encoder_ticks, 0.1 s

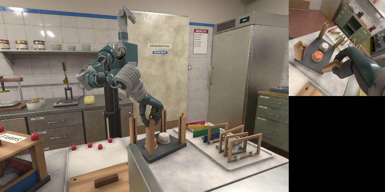R joints 21 60 -4 66 93 -88 -79, 474 -479 176, -1 2 -100, 48 88 1, 20, tips 14 30 124, 23 64 125, 6 65 125, -10 43 56, -22 42 51. Torso joints 892. Base. Camera 717 -1018 406, -43 88 -19, 90 44 -2
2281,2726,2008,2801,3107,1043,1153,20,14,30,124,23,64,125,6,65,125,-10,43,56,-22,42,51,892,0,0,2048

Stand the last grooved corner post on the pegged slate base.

2262,2725,2017,2811,3106,1062,1160,5,18,64,109,21,46,119,5,49,117,-11,43,55,-21,42,51,892,0,0,2048
